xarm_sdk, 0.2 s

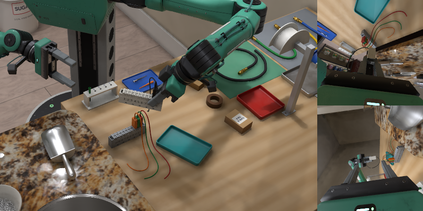R 516 181 1056, 33 94 -8, 1 -9 -100, 68. L 527 434 1039, 5 -57 -82, 100 7 2, 19. Camera 1530 644 1973, -72 -14 -68, -25 97 7
right.set_servo_cartesian([515.9, 181.1, 1055.5, -94.6, -2.4, -19.4])
right.set_gripper_position(529)
left.set_servo_cartesian([527.2, 433.8, 1039.2, 178.7, 34.6, 93.3])
left.set_gripper_position(150)

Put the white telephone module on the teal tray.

right.set_servo_cartesian([514.5, 177.3, 1055.9, -94.5, -2.4, -19.3])
left.set_servo_cartesian([524.6, 490.0, 1030.2, 178.5, 32.4, 86.7])
left.set_gripper_position(0)
